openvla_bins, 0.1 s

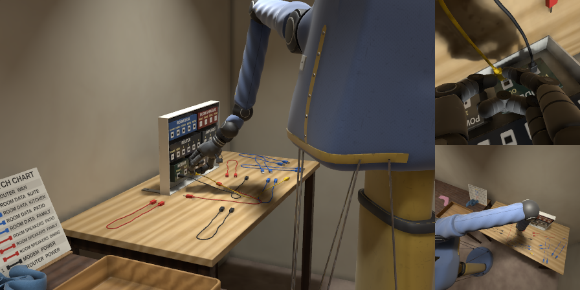R -112 113 2402, -62 69 38, -67 -22 -71, 0, tips 0 -28 167, 15 -1 170, -15 -25 119. Base. Camera 1573, 0 -97 -23

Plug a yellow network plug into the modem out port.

126 127 130 131 131 127 0 128 128 128 128 128 128 128 128 128 128 128 128
